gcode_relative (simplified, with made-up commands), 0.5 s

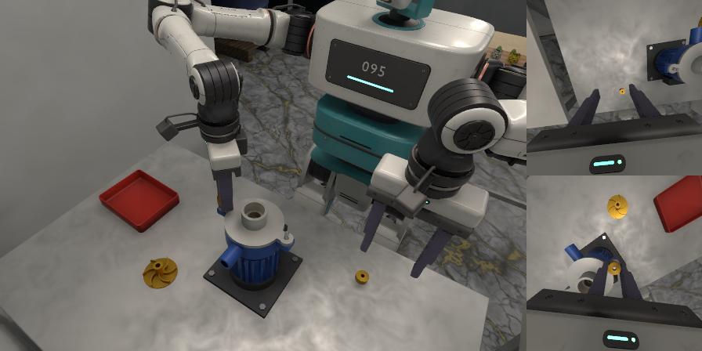R 458 -136 202, 0 0 -100, -63 -77 0, 27. L 425 186 259, 0 0 -100, 5 -100 0, 70. Base. Camera 785 188 708, -59 -41 -69, -59 81 2

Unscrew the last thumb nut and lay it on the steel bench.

T1 G91 G1 X0.3 Y-0.5 Z0.2 A-0.1 B0.1 C59.6 S0.2
